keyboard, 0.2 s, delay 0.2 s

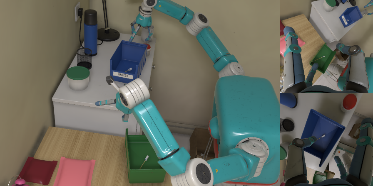R 68 756 1526, -13 99 11, 85 16 -51, 69, tips 0 -41 123, 96 0 109, 0 41 123, -96 0 109. L 9 699 867, -11 74 66, -6 -67 74, 70, tips 0 42 123, 92 0 112, 0 -42 123, -96 0 109. Camera 1068, 5 59 80, 100 -9 0

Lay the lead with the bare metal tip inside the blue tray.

L> x1
